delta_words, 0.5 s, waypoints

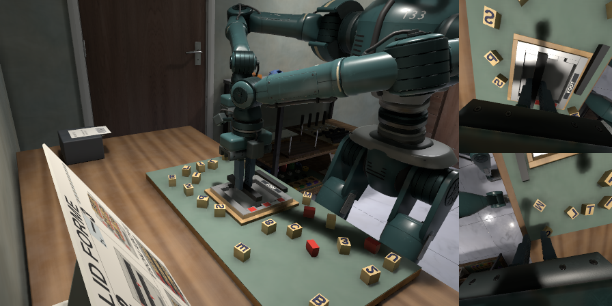R 39 321 908, -1 100 0, -85 -1 -53, 21. L 46 352 669, 0 100 -1, 84 1 54, 15. Base. Camera 423, 1 39 92, 100 -4 0

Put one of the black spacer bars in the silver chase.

R right 1 up 1 away 1 tipaway 0 L right 2 down 10 tipright 1 close 7 B500500500
